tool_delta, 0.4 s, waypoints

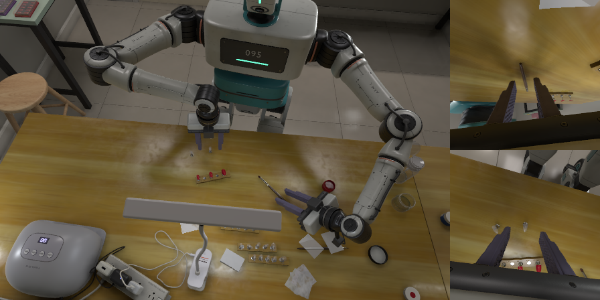R -32 830 486, 0 100 1, 100 0 2, 60. L 223 866 310, -53 64 56, -73 0 -69, 36. Base. Camera 890, 2 87 49, 100 -3 0

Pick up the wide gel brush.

R500500500 L505500504500500500464 B500500500
